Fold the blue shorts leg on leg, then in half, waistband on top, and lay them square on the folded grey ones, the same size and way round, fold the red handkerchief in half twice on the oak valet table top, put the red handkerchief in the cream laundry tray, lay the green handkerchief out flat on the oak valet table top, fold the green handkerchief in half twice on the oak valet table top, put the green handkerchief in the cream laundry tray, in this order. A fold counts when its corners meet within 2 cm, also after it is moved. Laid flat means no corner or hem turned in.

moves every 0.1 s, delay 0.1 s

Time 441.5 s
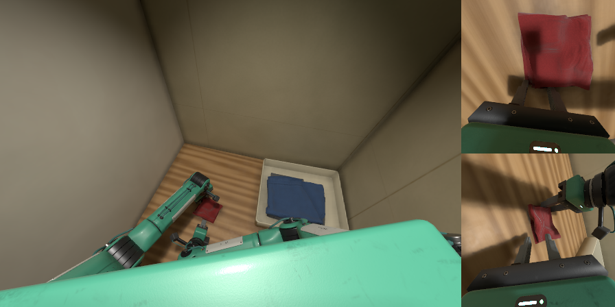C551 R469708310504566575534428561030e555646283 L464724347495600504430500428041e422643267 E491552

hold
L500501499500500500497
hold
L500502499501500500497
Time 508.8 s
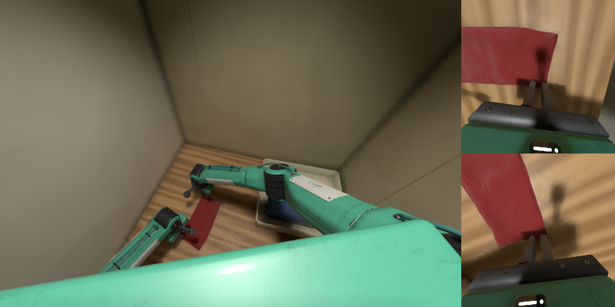C551 R468717350500600499415501553012e542620318 L446718303506600500452503412015e396644224 E491552

R514491495498518504530 L503491517499500499527
R513496494497518505500 L503495514498500497500
R511498493498518505500 L503497512498500497500
R512499493498519505500 L503497510498500497500
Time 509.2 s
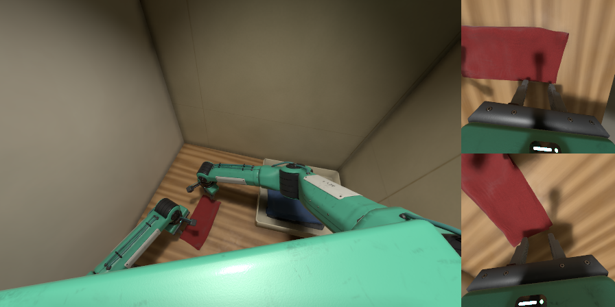C551 R473714349493600497431498573042e554621319 L446715309509600498452502412042e396644230 E491552

R512499492498518505500 L503497510498500497500
R512499493498518505500 L503497509498500497500
R511499493498518504500e520505495 L503498509498500497500
R510499492498518504500e519505494 L503498510498500497500
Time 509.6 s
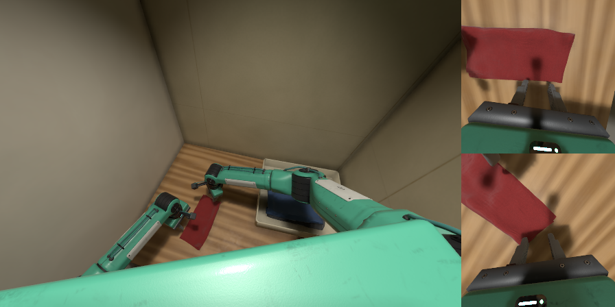C551 R478713346485599497457496590042e566624316 L447714314513599495452502412042e398644236 E491552

R508498493498518505500e519506492 L503498510498500497500
R508499492498518505500e518507490 L503498511497500497500
R507499492498518505500 L504498512497500497500
R506499493498518505500 L505499513498500497500
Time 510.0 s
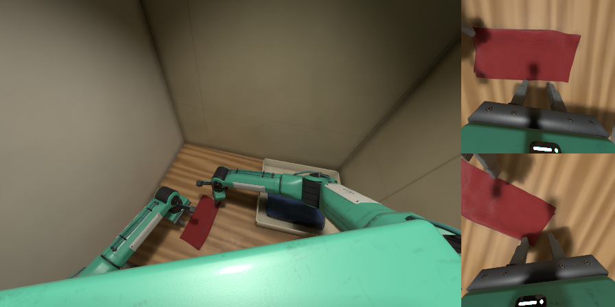C551 R481713343478598499482497598042e575627312 L448713319518598491452500412042e400644241 E491552

R505499494498518505500 L505499514498500497500
R503500495498518504500 L506499516498500497500
R502500496499518504500 L508499519498500497500
R501503496500519503500 L513502524498500497500
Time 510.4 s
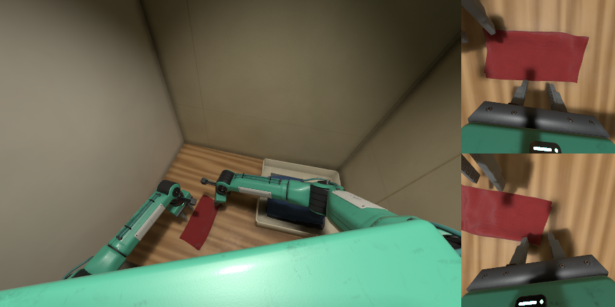C551 R482713342472596503509500600042e579631307 L451713326522597488452500412042e403644248 E491552

R501504495501519503500 L518504528499500497500
R500506495501518503500 L523505530499500497500
R501507496501516502500 L523506530499500497500
R499506497501514502500 L522506528499500498500
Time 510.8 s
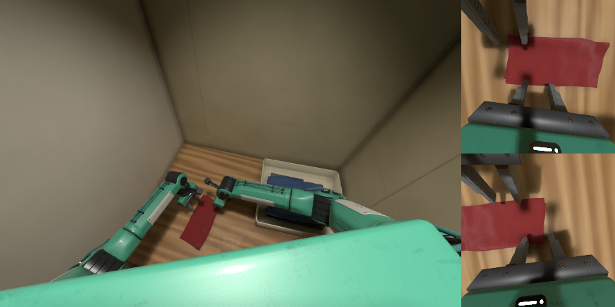C551 R483716340471595511535499594042e581635300 L459716339527595485452500412042e413643262 E491552

R499505497501512502500 L519505524499500498500
R500504497500509501500 L516504519
R500503498500506501500 L511502513500500499500
L506501506
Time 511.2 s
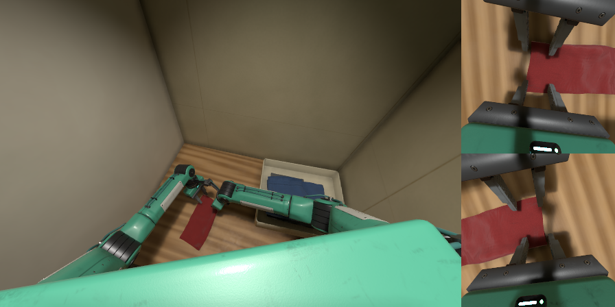C551 R482718340471594515547500589042e580638296 L465718347529594484452500412042e419641270 E491552

R500500498501501500500
hold
R500499499500500500500
hold
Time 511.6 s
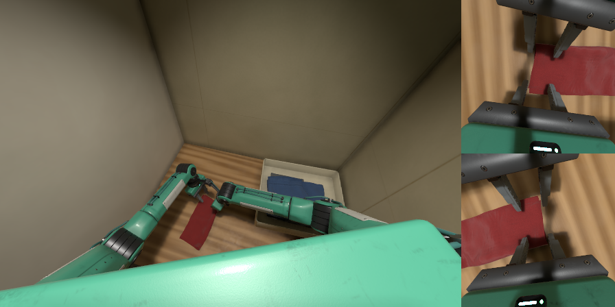C551 R482718339471594516548500588042e580638295 L466718348529594484452500412042e421641272 E491552

L500499500
hold
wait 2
L499499499
hold
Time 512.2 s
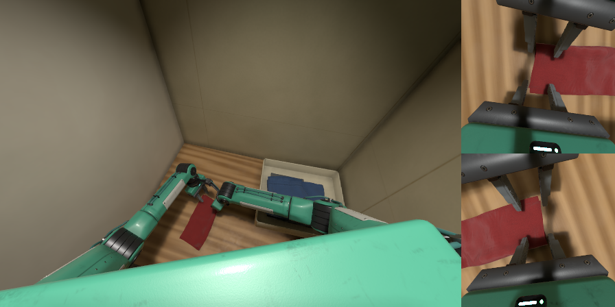C551 R482718339471594516548500588042e580638295 L466718348529594484452500412042e421641272 E491552

hold
hold
R501500499500500500504 L501499499500500500504
R503500498 L502499499499500500500
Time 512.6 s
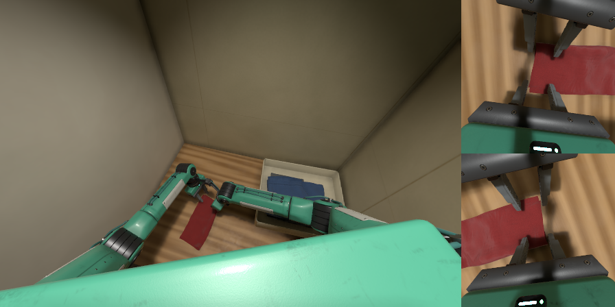C551 R482718339471594516548500588046e580638296 L466718348529594484452500412045e421641272 E491552

R505500498499501501500 L503499500
R506500498498501501500 L504500500499500501500
R504501499498500501500 L504500500498501501500
R501503500498500501500 L503501499498501501500
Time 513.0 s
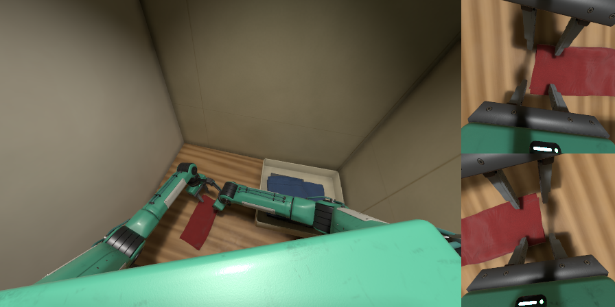C551 R484719339470594515549502587046e582638295 L467718348528594482452498412046e422640273 E491552

R499504501 L501501499
R497505501
R497505501 L500500499
R497504500
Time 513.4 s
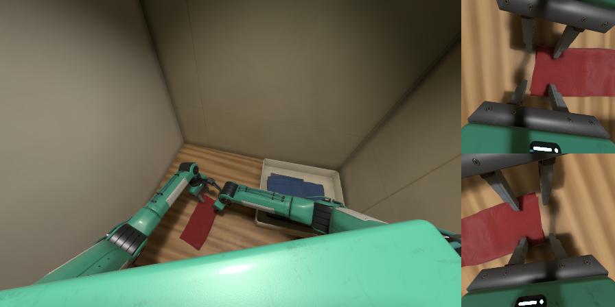C551 R483721340469594513549504587046e580638295 L468719348527594481451496413046e424640275 E491552

R499503500 L501500499
R500502500 L501500499
R500501499
hold
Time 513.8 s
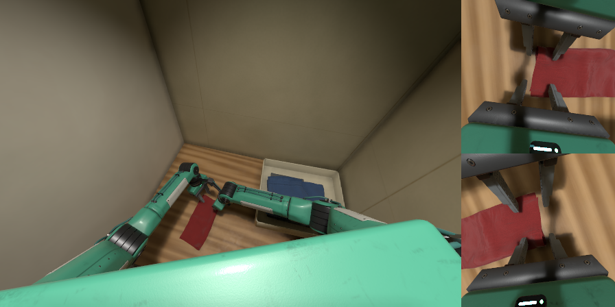C551 R483722340469594513549504587046e579639295 L468720348528594481451496413046e424640275 E491552

hold
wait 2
R500500500
R500501500
R499501500
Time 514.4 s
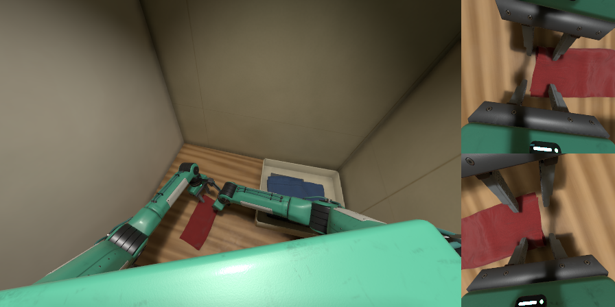C551 R483723340469594513549504587046e579639295 L468720348528594481451496413046e424640275 E491552

R499501499
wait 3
R500501499
hold
hold
L500500499
L500501499
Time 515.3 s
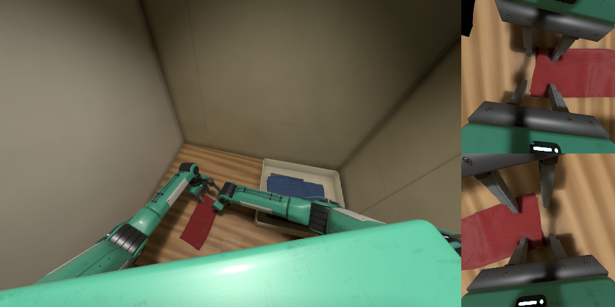C551 R483723340469594514549503587046e578639295 L468720348528594481451497413046e424640275 E491552

L500502499
L501503499501499500500
R499501499501499500500 L501503498501499499500
L501503498
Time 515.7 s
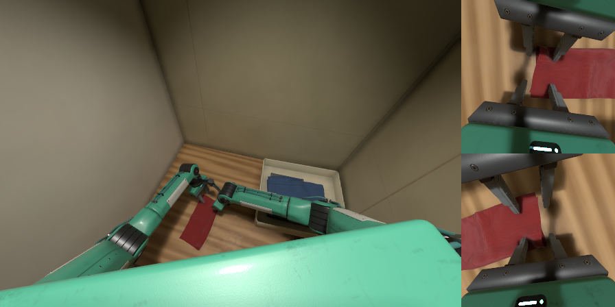C551 R483723340469594514548503587046e578639295 L468721348528594482452497412046e424640275 E491552

L500502499
L500501499501500500500
L500500499
L500500499
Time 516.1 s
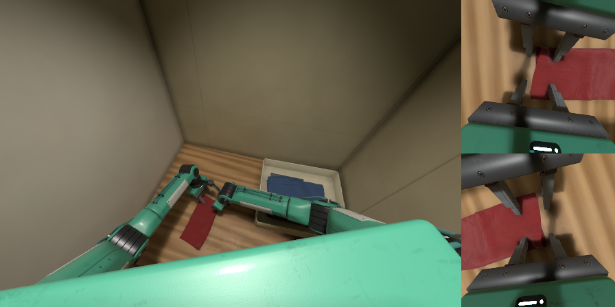C551 R483723340469594514548503588046e578639295 L468722348528594482452498412046e424640274 E491552

hold
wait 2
L500500499
hold
R501500499 L501501498
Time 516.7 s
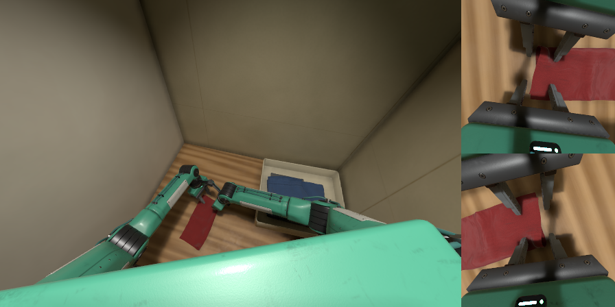C551 R483723340469594514548503588046e578639295 L468722348528594482452498412046e424640274 E491552

L501501498
R500501499 L501501498
L500501499
hold
hold
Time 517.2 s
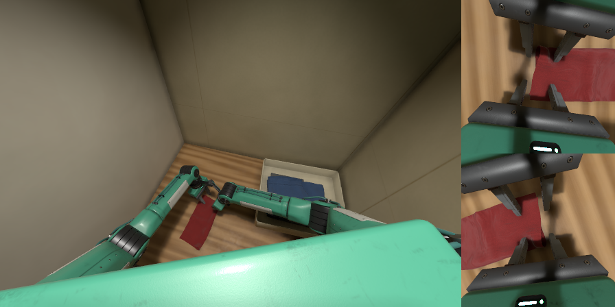C551 R483723340469594514548503588046e578639295 L469723348528594482452498412046e425640275 E491552

R500501499500500499500
L499500500
L498500500
L497501501
L496501501
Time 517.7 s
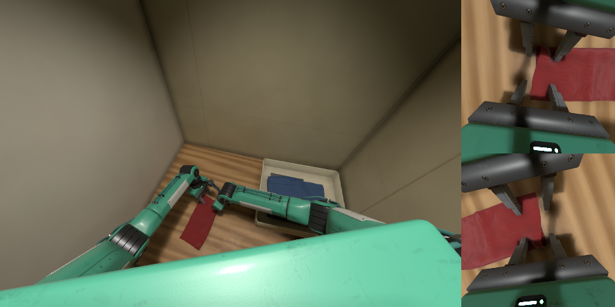C551 R483723340470594514548503588046e578639296 L468723348528594482452498412046e425640275 E491552

L496501501
L496501501
L495501501
R501500499 L495501501
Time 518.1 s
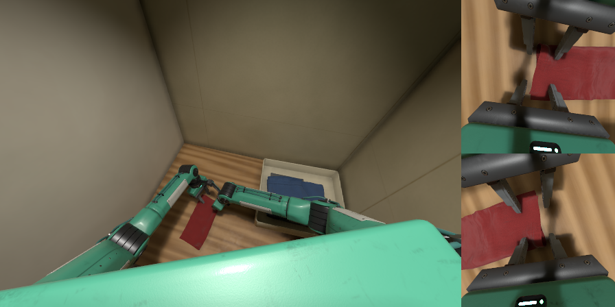C551 R482723340470594514548503588046e578639296 L467723349529594482452498412046e425640276 E491552

hold
R500501499
hold
hold
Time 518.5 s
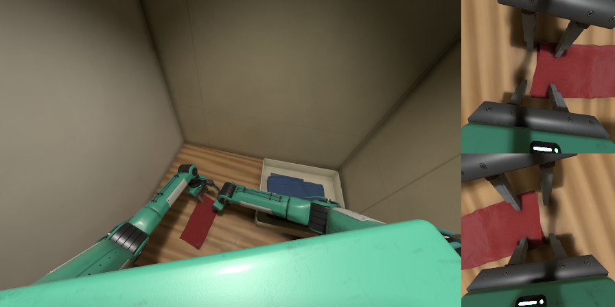C551 R483723340470594514548503588046e578639296 L466723350529594482452498412046e424639276 E491552

hold
L500502498
L501502497500501501500
hold
R500501499500501500497 L501502498499500501497
L500501497
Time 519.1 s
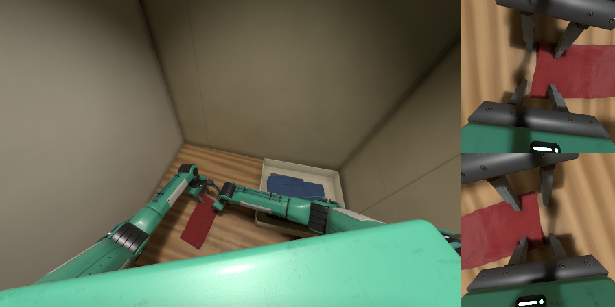C551 R483723340470594514548503588046e578639296 L467723349528594482451497413046e425639276 E491552

R499502498500500500497 L500501496500500500497
R499501497 L499501496
R498501496500500500497 L499501496500500500497
R498501496 L498502495
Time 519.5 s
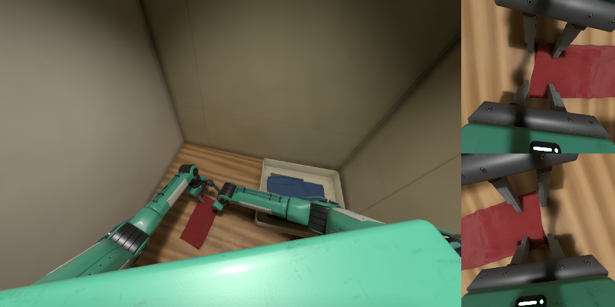C551 R482723340470594514548503587040e578639295 L466723349527594481452496413040e424639276 E491552

R499501496499500501497 L498502495499500500497
R499501496 L498501495
R499502496499500500497 L498502496499500501497
R498502495499500500500 L498502495
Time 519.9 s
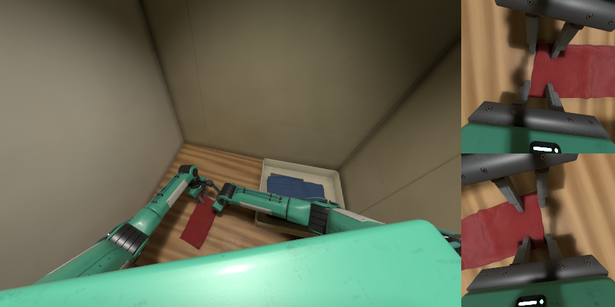C551 R482723339469594513548504587032e578639295 L466723347527594480452495413032e424640275 E491552

R498501494499500501497 L498502495499500501497
hold
R499502496499500500497 L498502496499500500497
R499502497
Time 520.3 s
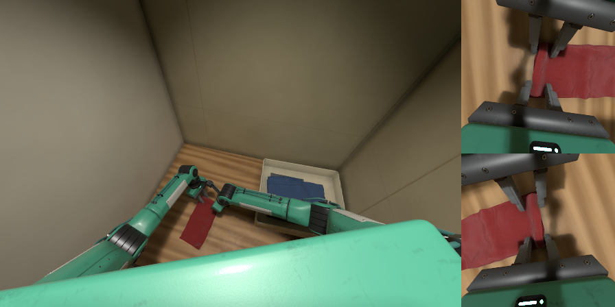C551 R481723338468594513549505587027e578639294 L466723347526594480452495413027e424640274 E491552

R499501497499500500497 L498502497499500500497
hold
R499501498500500500497 L499502498500500500497
hold
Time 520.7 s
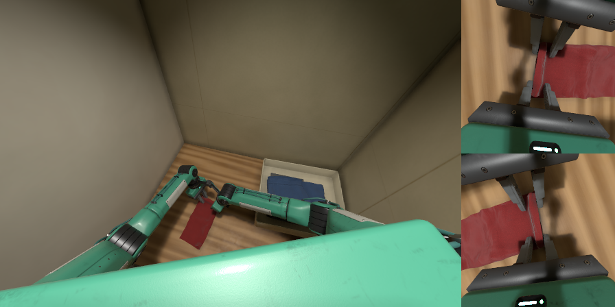C551 R481723338468594512549505587022e578639295 L466723347527594479452494413022e424640275 E491552

L499502498500500501497
L499502498500500501490
hold
L499502499500500500508
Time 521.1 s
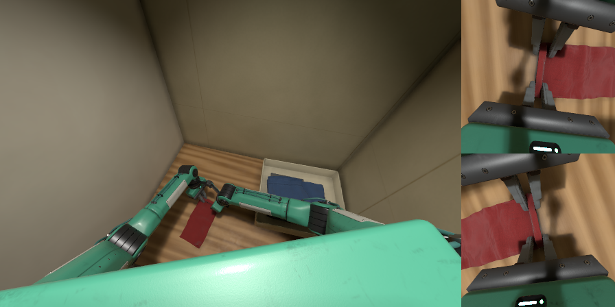C551 R481723338468594512549505587021e578639295 L466723347526594479452494413013e424640275 E491552

hold
R500502499
hold
R500501499500500500496 L499502498500500500496
R500501498499500500500 L499501498499500500500
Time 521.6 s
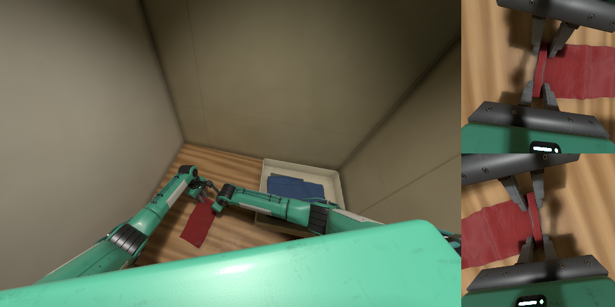C551 R481723338468594512549505587021e578639295 L465723347526594479452494413021e424640275 E491552

R500501498499500500496 L498501497498500501496
R500501497499500500496 L498501497498500501496
R500501497499500501496 L498501497499500501496
R500501496498500501500 L498501496
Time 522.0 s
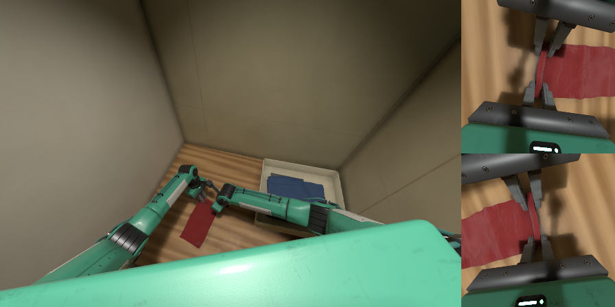C551 R481723337468594511548507587014e578639294 L465723346525594477452491413013e424639276 E491552

R500501496498500500496 L498501496499500501496
R499501495 L498500495
R499500495
L498501496500500500505
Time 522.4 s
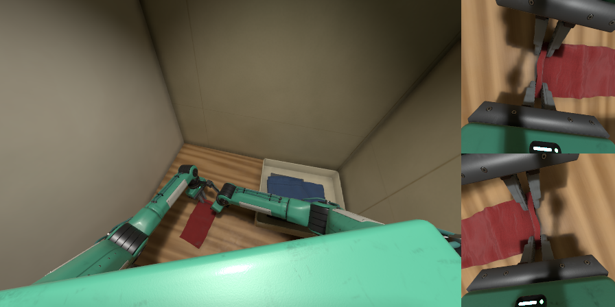C551 R481723336467594509549508587013e578640294 L465723345525594476452490413013e423640275 E491552

hold
R500501498
hold
hold
hold
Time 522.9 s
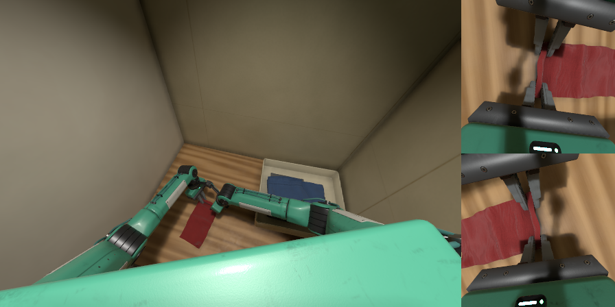C551 R480723336467594509548508587013e578640294 L465723345525594476452491413013e423640274 E491552

hold
R500499498 L499499498
R499497498501499500500 L499497498501500500500
R499494499 L499494498502500499500
R499492499502500500500 L500491498502500499500
R499491499503500499500 L501491497502500498500
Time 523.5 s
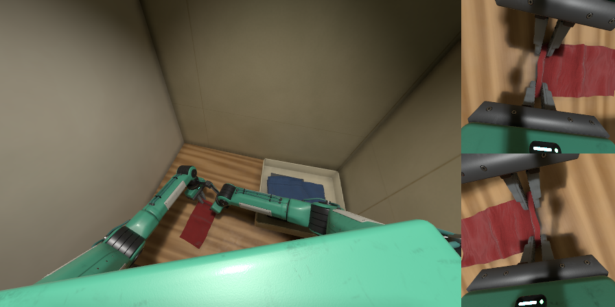C551 R480721336467594510548508588013e578639294 L464722344526594477452492413012e422640273 E491552

R499492498503500498500 L501491498503500498500
R499492498503500498500 L500492498504500498500
R499493498503500499500 L500493498503500498500
R499495497502500499500 L500495497502500499500
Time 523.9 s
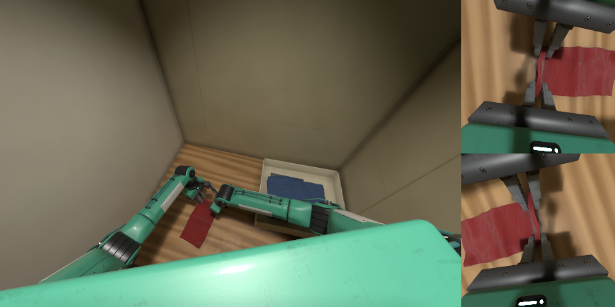C551 R480718335470594514548502588013e579640294 L465718343528594482451498413012e419642269 E491552

R500496498502500499505 L500496498502500499500
hold
hold
hold
